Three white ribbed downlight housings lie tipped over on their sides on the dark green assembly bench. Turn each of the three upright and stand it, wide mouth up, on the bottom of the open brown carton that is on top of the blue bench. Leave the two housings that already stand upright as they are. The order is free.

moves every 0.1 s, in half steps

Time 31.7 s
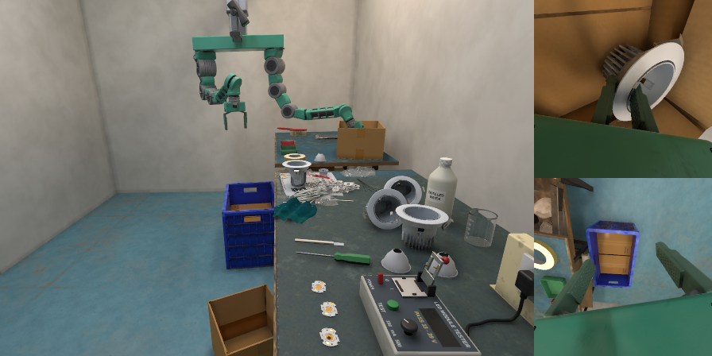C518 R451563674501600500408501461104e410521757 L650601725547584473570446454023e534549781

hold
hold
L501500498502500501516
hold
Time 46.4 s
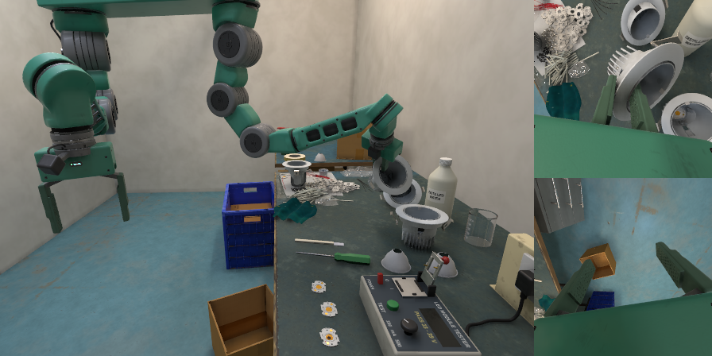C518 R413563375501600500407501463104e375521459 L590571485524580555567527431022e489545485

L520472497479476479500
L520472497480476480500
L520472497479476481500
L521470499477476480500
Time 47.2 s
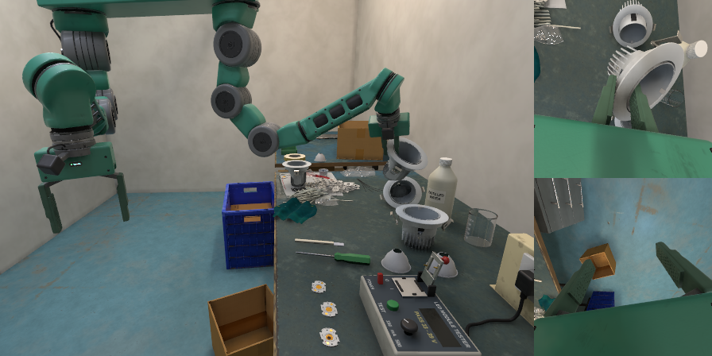C518 R413563375501600500407501463104e375521459 L597561484531587538589488455022e495544485

L521470499477476480500
L521470499477476480500
L521470499477476480500
L522470497477476480500
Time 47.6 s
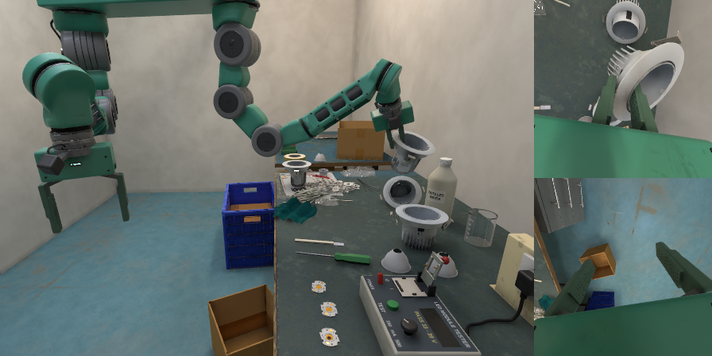C518 R413563375501600500407501463104e375521459 L602554484538588528592467478022e498544486

L521470499477476480500
L521468499477474480500
L521470499477476480500
L524468498477476480500
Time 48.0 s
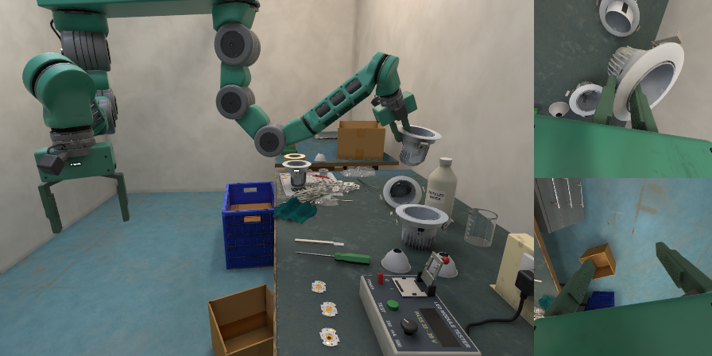C518 R413563375501600500407501463104e375521459 L607548483546587520588453502022e500544486

L523470500479476481500
L521470499481478483500
L516476499484482485500
L512482501489488489500
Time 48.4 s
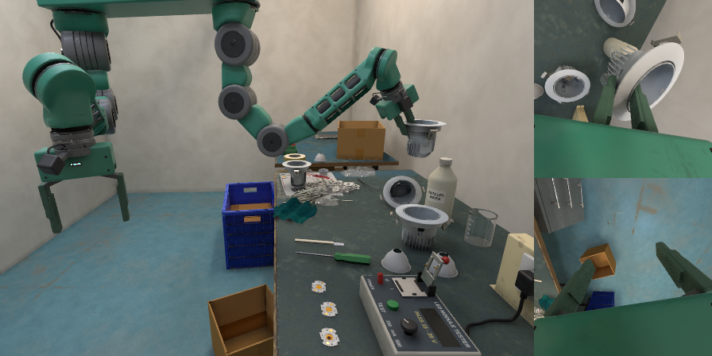C518 R413563375501600500407501463104e375521459 L611543483552584516581445521022e502545486

L506492499495494494500
L503494500
hold
hold
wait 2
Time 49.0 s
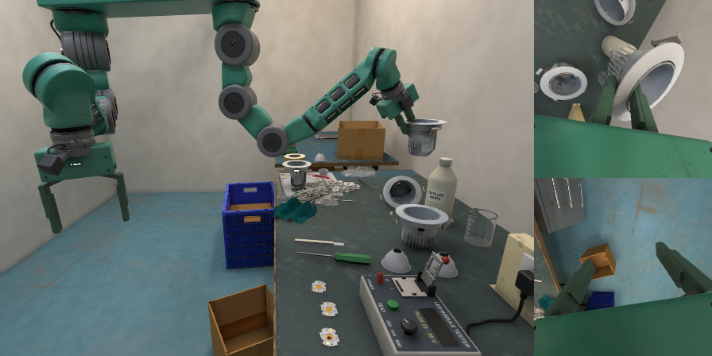C518 R413563375501600500407501463104e375521459 L611543483553583516580444524022e502545487

B498501501
B495502502
B489504505
B483507507
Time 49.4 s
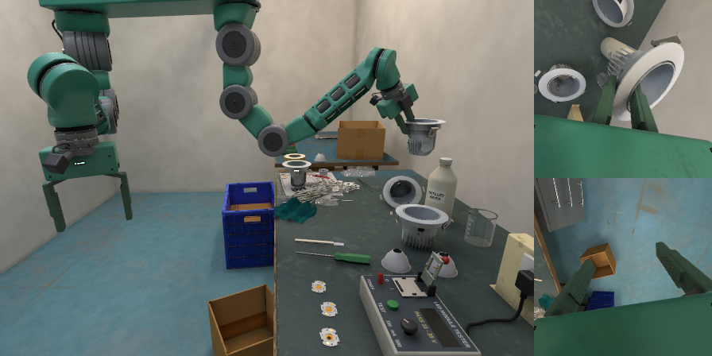C518 R415563377501600500407501463104e376521461 L612543486553583516580444524022e503545489

B477510510
L503496502500500497500 B471512512
B466513515
B461515517
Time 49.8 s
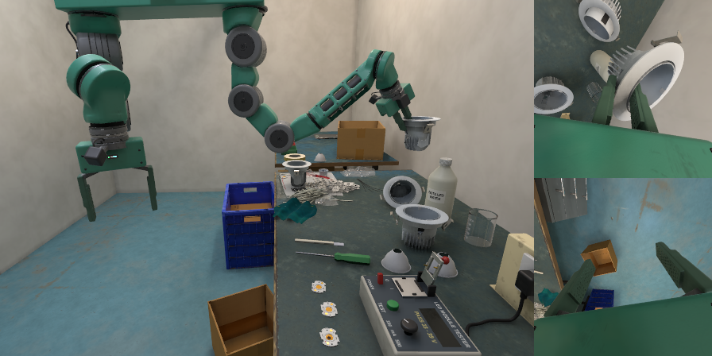C518 R424563388501600500409501459104e383521471 L618543505553583518578444527022e508545504

B456517519
B451519521
B448520522
B444522524
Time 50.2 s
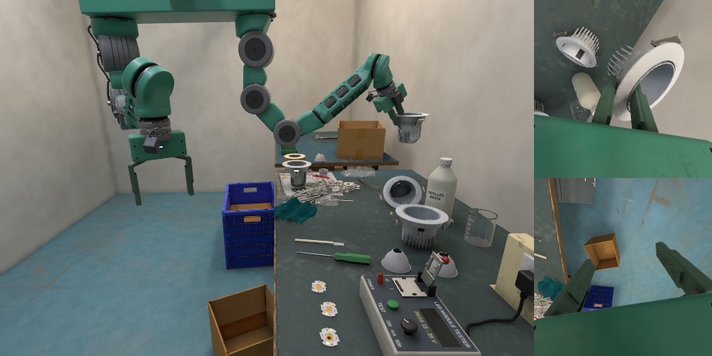C518 R437563406501600500411501455104e393521489 L624543533552583520577444531022e516545530

B441523525
B437524527
B435525528
B433526529
